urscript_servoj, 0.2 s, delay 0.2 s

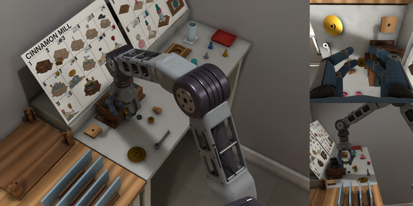R joints 18 24 95 2 61 -21, 840 -166 106, 0 3 -100, 100 3 0, 35, tips 18 -26 146, 18 25 147, -18 18 145, -18 -18 145. Torso joints 314. Camera 252 534 1194, 36 -55 -75, -83 -55 1
servoj([0.3145, 0.4213, 1.6599, 0.0282, 1.0709, -0.3616])
rq_move(184)
set_thumb([0.018, -0.026, 0.146])
set_index([0.018, 0.025, 0.147])
set_middle([-0.018, 0.018, 0.145])
set_ring([-0.018, -0.018, 0.145])
set_torso([0.314])

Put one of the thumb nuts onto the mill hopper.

servoj([0.2990, 0.4945, 1.4993, 0.0238, 1.1817, -0.8025])
set_index([0.018, 0.026, 0.147])
set_middle([-0.018, 0.001, 0.139])
set_ring([-0.018, -0.001, 0.139])
